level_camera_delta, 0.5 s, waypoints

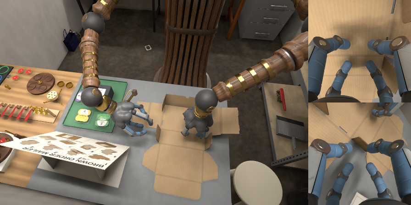R -72 765 322, 70 70 -13, -19 0 -98, 50, tips 0 -35 179, 35 0 179, 0 35 179, -35 0 179. L 173 826 321, 0 100 0, 82 0 57, 57, tips 0 37 180, 40 -1 180, 1 -39 181, -36 -1 180. Base. Camera 862, -3 86 50, 100 4 0

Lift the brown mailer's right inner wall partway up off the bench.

R437521573502499512501t500500500i500500500m500500500r500500500 L498524573500500500494t500498499i495501498m499504498r501501499 B500500500
